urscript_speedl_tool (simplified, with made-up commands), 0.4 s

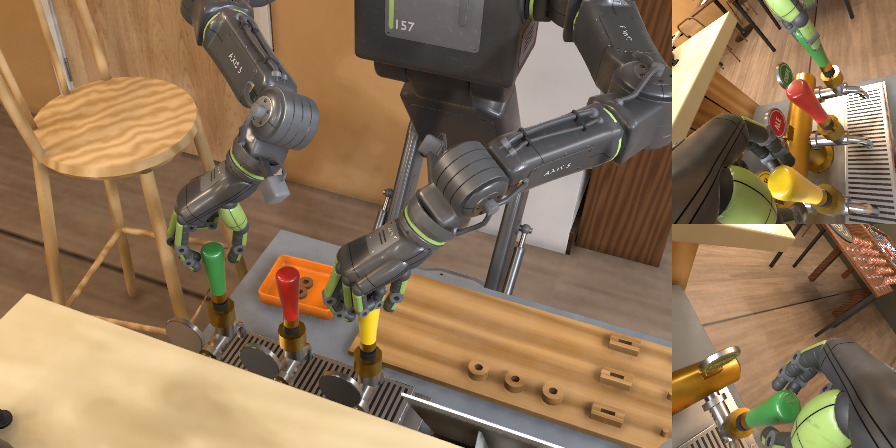R -174 736 801, 0 100 0, -99 0 -11, 35, tips 15 22 124, 24 72 126, 7 72 125, -10 40 66, -22 39 59. L 26 737 711, 0 100 1, 99 0 12, 34, tips 15 -22 124, 23 -71 125, 6 -71 125, -10 -40 66, -21 -40 59. Base. Camera 985, -1 65 76, 100 2 0

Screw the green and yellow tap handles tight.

right: speedl(in_tool([-0.002, 0.002, -0.001, 0.01, 0.02, -1.49]), a=5)
right: rq_move(163)
right: set_thumb([0.000, 0.000, 0.000])
right: set_index([0.000, 0.000, 0.000])
right: set_middle([0.000, 0.000, 0.000])
right: set_ring([0.000, 0.000, 0.000])
right: set_little([0.000, 0.000, 0.000])
left: speedl(in_tool([0.003, -0.001, -0.001, -0.01, -0.01, -1.49]), a=5)
left: rq_move(164)
left: set_thumb([0.000, 0.000, 0.000])
left: set_index([0.000, 0.000, 0.000])
left: set_middle([0.000, 0.000, 0.000])
left: set_ring([0.000, 0.000, 0.000])
left: set_little([-0.001, 0.003, 0.002])
set_base([0.000, 0.000, 0.000])
